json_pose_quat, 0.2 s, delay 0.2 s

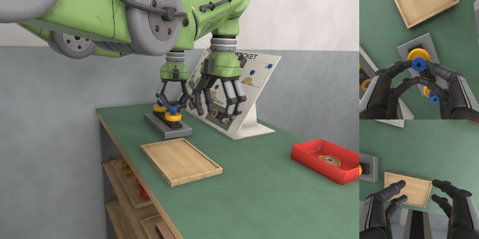R 500 -178 136, 0 0 -100, -24 -97 0, 54, tips 18 -35 146, 18 35 146, -18 35 146, -18 -35 146. L 607 29 86, 0 0 -100, -59 81 0, 21, tips 18 18 145, 18 -20 145, -18 -5 140, -18 5 140. Base. Camera -46 -425 323, 79 51 -33, 56 -83 5
{"right": {"position": [0.500, -0.178, 0.136], "rotation": [0.000, 0.993, -0.122, 0.001], "gripper": 0.054, "thumb": [0.018, -0.035, 0.146], "index": [0.018, 0.035, 0.146], "middle": [-0.018, 0.035, 0.146], "ring": [-0.018, -0.035, 0.146]}, "left": {"position": [0.607, 0.029, 0.086], "rotation": [0.001, -0.310, 0.951, 0.001], "gripper": 0.021, "thumb": [0.018, 0.018, 0.145], "index": [0.018, -0.020, 0.145], "middle": [-0.018, -0.005, 0.140], "ring": [-0.018, 0.005, 0.140]}, "base": [0.000, 0.000, 0.000]}

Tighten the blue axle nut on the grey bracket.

{"right": {"gripper": 0.055, "thumb": [0.019, -0.036, 0.146], "ring": [-0.018, -0.036, 0.146]}, "left": {"position": [0.610, 0.013, 0.087], "rotation": [0.001, 0.124, 0.992, 0.002], "gripper": 0.006, "thumb": [0.018, -0.018, 0.122], "index": [0.018, 0.031, 0.108], "middle": [-0.018, 0.029, 0.113], "ring": [-0.018, -0.029, 0.114]}}
